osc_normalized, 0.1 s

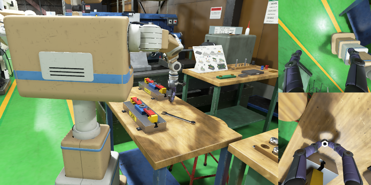R 485 -422 16, 0 0 -100, -90 43 0, 15, tips 0 -15 146, 0 16 147. L 325 399 221, 0 0 -100, 0 -100 0, 126, tips 0 75 146, 0 -74 147. Base. Camera -751 -318 520, 93 9 -35, 10 -99 1

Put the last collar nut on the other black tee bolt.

[0.000, 0.000, 0.000, 0.000, 0.000, 0.000, 1.00, 0.000, 0.034, -0.018, 0.000, -0.059, -0.031, 0.000, 0.000, 0.000, 0.000, 0.000, 0.000, -1.00, 0.000, 0.000, 0.000, 0.000, 0.000, 0.000, 0.000, 0.000, 0.000]
